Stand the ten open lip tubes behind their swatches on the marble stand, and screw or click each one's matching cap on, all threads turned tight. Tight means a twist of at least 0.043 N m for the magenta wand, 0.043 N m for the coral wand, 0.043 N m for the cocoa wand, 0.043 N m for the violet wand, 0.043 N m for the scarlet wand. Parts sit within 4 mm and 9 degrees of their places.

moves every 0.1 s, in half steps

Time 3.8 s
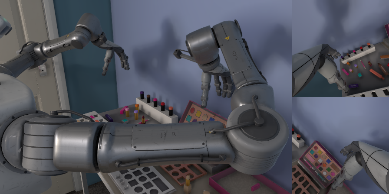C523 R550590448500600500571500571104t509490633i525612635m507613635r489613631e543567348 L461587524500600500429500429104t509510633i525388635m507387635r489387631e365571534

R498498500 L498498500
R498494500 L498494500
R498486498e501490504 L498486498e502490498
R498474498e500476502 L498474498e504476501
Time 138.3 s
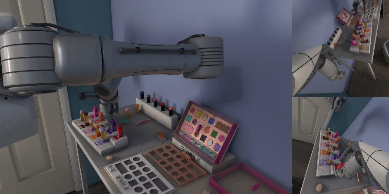C523 R459623468500600500496500600020t514525634i516576635m507547579r489544571e532543399 L394615562500600500402500519015t515471635i517427635m507453580r489457571e308533517

R596492407500542500500m500500501
R596498407498542500500
R594500409498542500500
R594500409498542498500
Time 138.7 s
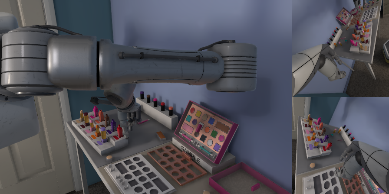C523 R480622448499600500527500596020t514525634i516576635m507547580r489544571e541542375 L394614562500600500402500519015t515471635i517427635m507453580r489457571e308533517

R596502407498544498500
R596504407498544500500
R594506407498542500500
R594508409498542498500
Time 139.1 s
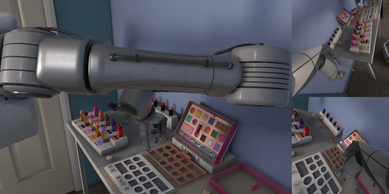C523 R501623429499600500557500582020t514525634i516576635m507547580r489544571e543538349 L394614562500600500402500519015t515471635i517427635m507453580r489457571e308533517

R596510409500542498500
R596512411500542500500
R594516411498542500500e482470419
R591522412498542498500e481474435
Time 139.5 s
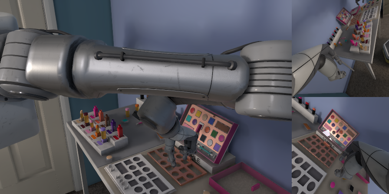C523 R519625412499600500577500564020t514525634i516576635m507547580r489544571e539532327 L394614562500600500402500519015t515471635i517427635m507453580r489457571e308533517

R584532419500538498500
R571540431500532500500
R546538454498520500500
R521532478498508498500
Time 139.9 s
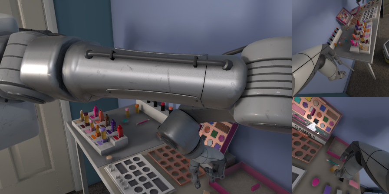C523 R537633395499600500591501541020t514525634i516576635m507547580r489544571e536531317 L394614562500600500402500519015t515471635i517427635m507453580r489457571e308534517

R506522493
R500510500
R498502500500502500500
hold
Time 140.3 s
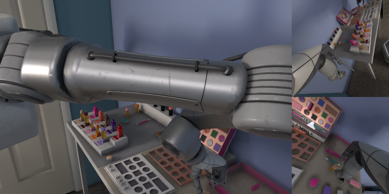C523 R538637395500600500592500539020t514525634i516576635m507547580r489544571e536533318 L394614562500600500402500519015t515471635i517427635m507453580r489457571e308534517

R498500498500500500500
hold
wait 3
R498498500
hold
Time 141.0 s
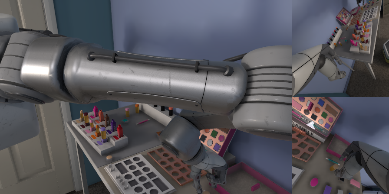C523 R537637395500600500592500539020t514525634i516576635m507547580r489544571e536533318 L394614562500600500402500519015t515471635i517427635m507453580r489457571e308534517

hold
hold
R500516500t500503500i500496500
R500530500t500504500i500495500
R500532500i500495500
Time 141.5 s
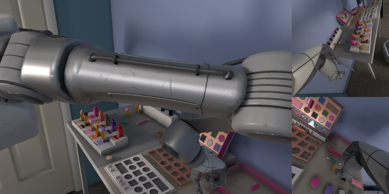C523 R537640395500600500592500539017t515527634i516574636m507547580r489544571e537536319 L394614562500600500402500519015t515471635i517427635m507453580r489457571e308534517

R500524500t500504500i500495500
R500514498i500495500
R498504498t500503500i500494500
R498500498t501503500i501494500
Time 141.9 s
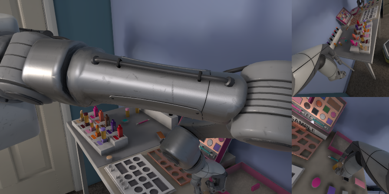C523 R538644395500600500592500539010t515531634i516568636m507547580r489544571e537538320 L394614562500600500402500519015t515471635i517427635m507453580r489457571e308534517

Rt501503500i501494500
Rt501504500i501494500
R498496498t500503499i500495498
R498482498t501510497i502490496m500500497r500500498
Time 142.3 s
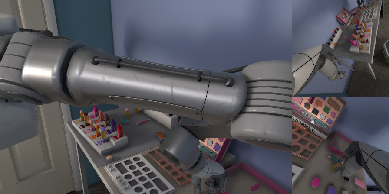C523 R538644395500600500592500539007t515532634i517564636m507547580r489544571e537538320 L394614562500600500402500519015t515471635i517427635m507453580r489457571e308534517

R498464502t502517495i503484494r500500497
R488434510500496500500t502517495i503485494m500500496r500500497
R475410523500490500500t502517495i502484494m500500497r500500497
R451408549500482500500t502517495m500500497r500500497e508458522
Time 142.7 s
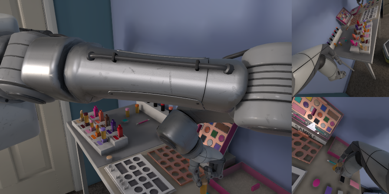C523 R535630398500600500591500542006t516533634i518562635m507548576r489544568e536531318 L394614562500600500402500519015t515471635i517427635m507453580r489457571e308534517

R430420572500474500500t502517495m500500497r500500497
R419440586500470500500t502517495m500500497r500500497
R414456593500468502500t502517495m500500497r500501497
R409468594500466502500t502517495m500500497r500501497
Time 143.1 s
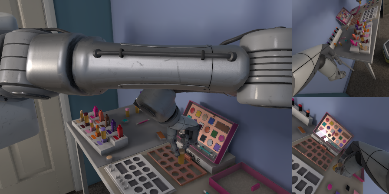C523 R518617416500600500579500561006t516533634i517562635m507548573r489544564e541530333 L394615562500600500402500519015t515471635i517427635m507453580r489457571e308533517

R408474593500466500500t502517495m500500497r500501497e518522620
R406480593502466500500t502517495m500500497r500501498e511520625
R407484595502466500500t502517495m500500497e500520629
R407490595500466502500t502517495m500501497r500502499
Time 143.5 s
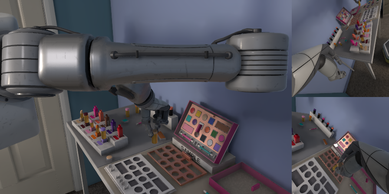C523 R498612437501600500561500579006t516533634i517562635m507548569r489545561e543534360 L394615562500600500402500519015t515471635i517427635m507453580r489457571e308533517

R407492595500466502500t502517495
R408492593502466500500t502517495
R408494593504464501500t502517495
R408496593502464502500t502517495
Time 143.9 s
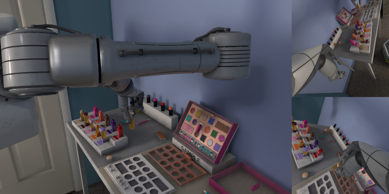C523 R478611458501600499539500592006t516533634i517562635m507549567r489547560e538538387 L394615562500600500402500519015t515471635i517427635m507453580r489457571e308533517

R409498596502466502500t502517495
R409500596502466502500t502517495
R409500596502466500500t502517495
R409502596504466501500t502518495
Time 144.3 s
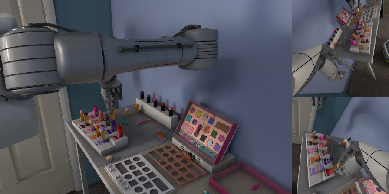C523 R460611477501600498516502599006t516533634i517562635m507549567r489547560e526539410 L394615562500600500402500519015t515471635i517427635m507453580r489457571e308533517

R409504596504466503500t502518495
R409506596504466503500t502517495
R411508596504466503500t502517495
R411512594502466502500t502517495
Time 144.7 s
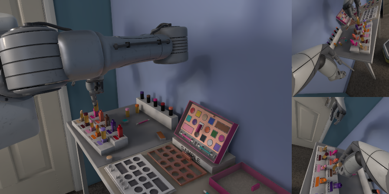C523 R437613501501600499487501599006t516534634i517563635m507549567r489547560e510540428 L394614562500600500402500519015t515471635i517427635m507453580r489457571e308533517

R414514593504468503500t502517495
R421520588504470503500t502517495e412540550
R432526576504474501500t502517495e417550536
R455528550504482501500t502517495e438542522
